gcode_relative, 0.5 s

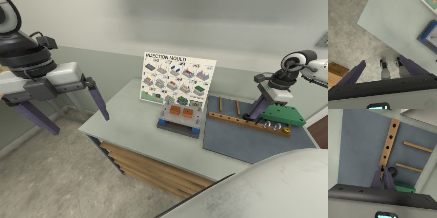R 305 -576 90, 0 0 -100, 81 -58 0, 12. L 436 115 223, 0 0 -100, 0 -100 0, 128. Base. Camera 145 -32 487, 65 -28 -70, -39 -92 0

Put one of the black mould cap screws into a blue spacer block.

T1 G91 G1 X1.5 Y5.6 Z40.1 A0.0 B-0.1 C0.3 S0.0
